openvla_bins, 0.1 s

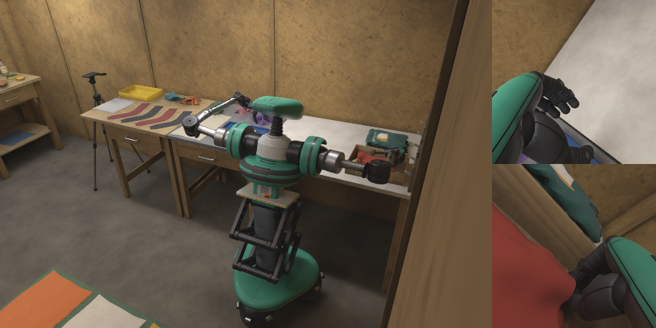R 853 -8 2073, 34 67 66, 37 -74 55, 0, tips 14 36 125, 22 50 125, 4 52 126, -13 52 122, -28 51 109. L 96 -275 2250, 20 78 59, -87 42 -27, 51, tips 15 -14 125, 21 -80 125, 4 -80 125, -12 -81 121, -28 -83 109. Base. Camera 1164, -5 -85 -53

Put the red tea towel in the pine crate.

128 128 128 128 128 128 0 129 134 125 128 125 127 128 129 127 128 127 128 128 128 128 128 128 128 128 128 128 137 128 128 128 128 128 128 128 128 128 128 128 128 128 128 128 128 128 128
